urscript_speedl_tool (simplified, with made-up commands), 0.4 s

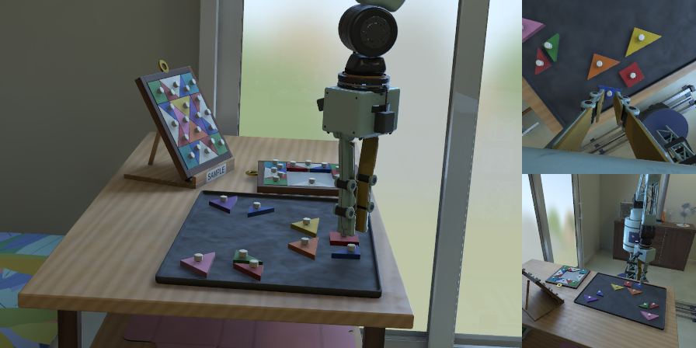R 185 459 1495, 0 100 0, 68 0 73, 25. Camera 1293, 1 25 97, 100 -4 0

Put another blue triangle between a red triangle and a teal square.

speedl(in_tool([0.001, -0.001, 0.072, -0.01, 0.00, 0.00]), a=5)
rq_move(219)
